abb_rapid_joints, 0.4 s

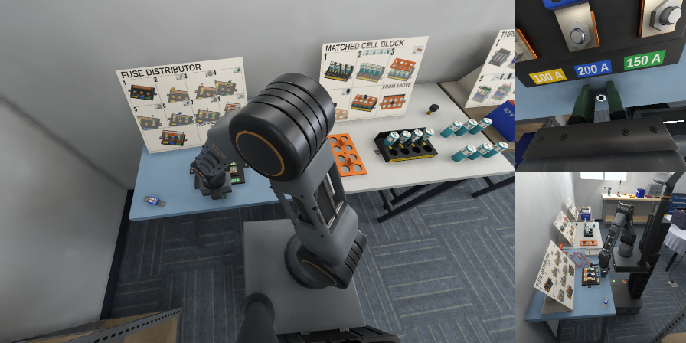R joints -50 24 126 0 31 46, 292 275 13, 0 -1 -100, 7 -100 1, 23. Torso joints 498. Base. Head -4 60. Camera 6 162 649, 50 -3 -87, -7 -100 0
MoveAbsJ [-49.9,24.0,125.8,-0.3,30.7,46.2], vmax, fine, tool0;
g_MoveTo 22.6;
Set_torso [498.5];
Set_base [0.0,0.0,0.0];
Set_head [-3.9,60.0];

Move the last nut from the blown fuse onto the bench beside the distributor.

MoveAbsJ [-49.6,22.8,125.6,-0.3,32.0,45.9], vmax, fine, tool0;
g_MoveTo 26.2;
Set_base [0.1,0.0,0.0];
Set_head [-3.8,60.0];
